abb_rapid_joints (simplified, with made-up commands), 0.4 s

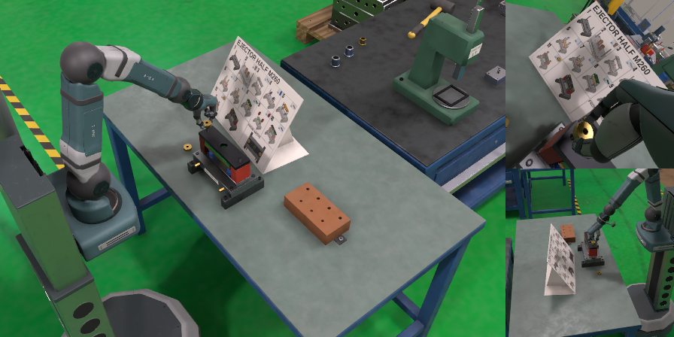R joints -11 6 132 5 0, 499 102 196, 0 0 -100, 98 19 0, 13, tips 15 27 124, 15 66 125, 7 45 63. Torso joints 644. Base. Camera -210 -1077 1411, 42 55 -72, 79 -61 -1
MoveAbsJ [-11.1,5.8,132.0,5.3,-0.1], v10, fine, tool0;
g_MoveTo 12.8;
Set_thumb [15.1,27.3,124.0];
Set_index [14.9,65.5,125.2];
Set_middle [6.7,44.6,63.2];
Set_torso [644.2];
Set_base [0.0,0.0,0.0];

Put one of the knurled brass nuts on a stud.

MoveAbsJ [-11.0,7.0,131.9,4.5,0.6], v20, fine, tool0;
g_MoveTo 0.0;
Set_thumb [16.1,37.8,121.5];
Set_index [16.3,55.6,122.7];
Set_middle [6.7,44.7,63.2];
Set_base [-0.2,0.0,0.0];
